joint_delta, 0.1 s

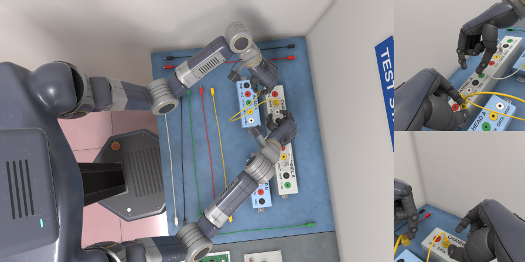R joints 7 46 -45 68 39 -44 36, 644 74 992, 7 63 -78, 98 10 17, 12, tips 16 28 125, 16 67 126, 7 43 70, -10 40 63, -22 40 56. L joints 1 46 16 69 27 -94 -38, 608 165 993, -8 -24 -97, -82 57 -7, 0, tips 16 -36 124, 16 -58 125, 7 -45 63, -10 -43 56, -22 -42 51. Torso joints 644. Base. Camera 349 -27 2012, 2 11 -99, 97 -23 0

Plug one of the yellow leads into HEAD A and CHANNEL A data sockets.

R583436475639494450485499t500500500i500500500m500500502r500501502l500500502 L490493519439530507507501t502485495i502514495m500500500r500500500l501501501 B500500500
